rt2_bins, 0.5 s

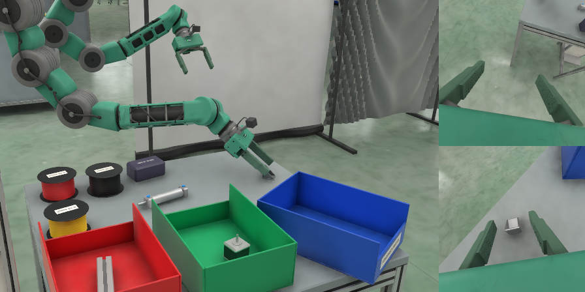R 710 -276 36, 77 -16 -62, -20 -98 0, 64. L 447 287 194, 44 -54 -72, -83 -56 -8, 104. Base. Camera 629 -1556 612, -5 93 -37, 100 6 2

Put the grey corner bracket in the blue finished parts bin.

0 134 127 116 128 128 128 151 128 128 128 128 128 128 0 128 128 128
